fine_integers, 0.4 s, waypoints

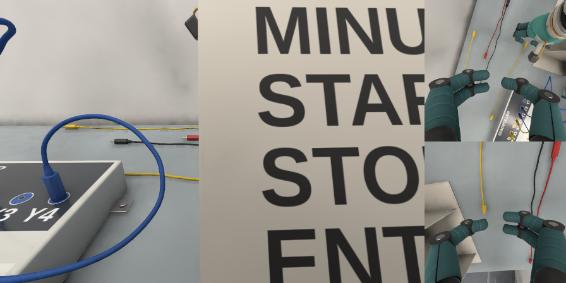R 480 -55 920, 0 -8 -100, 100 -4 0, 22, tips 0 -20 129, 12 20 130, -12 19 130. L 564 96 1092, 8 -30 -95, -95 -30 1, 18, tips 0 18 129, 12 -17 131, -12 -17 131. Base. Head 0 23. Camera 193 0 982, 92 0 -39, 0 -100 0
48004,-5480,91993,22296,21344,-850,2236,0,-2008,12894,1151,1961,13045,-1152,1915,13018,56376,9644,109152,23591,-17316,3627,1770,0,1798,12906,1151,-1687,13080,-1151,-1677,13082,0,0,0,7,4010

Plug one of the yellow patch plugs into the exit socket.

44785,-5424,84060,21922,20452,-2043,2269,0,-2026,12899,1152,1993,13036,-1152,1926,13011,56374,9663,109158,23590,-17314,3631,1778,0,1791,12907,1152,-1677,13087,-1152,-1674,13017,-17,17,-1,9,4007
